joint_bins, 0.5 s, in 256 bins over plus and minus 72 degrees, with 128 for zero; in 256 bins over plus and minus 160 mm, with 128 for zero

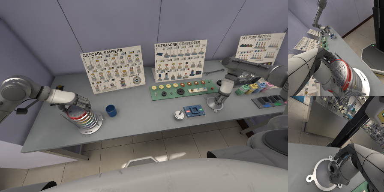R joints 45 73 -67 67 116 -94 -143, 465 -599 859, 0 0 -100, -76 65 0, 51, tips 13 19 134, 25 88 136, 7 84 136, -11 43 71. L joints 13 61 -10 129 94 -81 -40, 451 291 980, 1 -1 -100, -4 100 -1, 96, tips 9 8 133, 25 -103 136, 7 -105 136, -11 -102 132. Torso joints 795. Base. Camera 127 -12 1484, 58 -9 -81, -16 -99 0

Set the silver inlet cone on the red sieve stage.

127 127 128 127 128 129 127 73 128 138 126 128 120 127 128 122 126 128 128 126 128 128 128 128 128 128 127 201 128 129 128 128 128 128 128 128 128 128 128 128 128 128 128 128
